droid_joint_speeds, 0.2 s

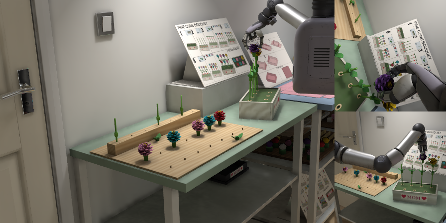R joints 147 106 67 81 -101 -84 -31, 363 -590 1046, -3 -17 -98, 100 6 -4, 42, tips 12 11 104, 20 65 105, 5 66 105, -8 36 47. Torso joints 768. Base. Camera -15 1337 1311, 37 -89 -27, -93 -38 -5

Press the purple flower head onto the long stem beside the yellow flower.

[-0.02, 0.26, 0.11, 0.31, -0.16, 0.04, -0.01, 0.67, -0.001, 0.009, -0.005, 0.000, 0.000, 0.000, 0.000, 0.000, 0.000, 0.000, 0.000, 0.000, 0.000, 0.000, 0.000, 0.00]
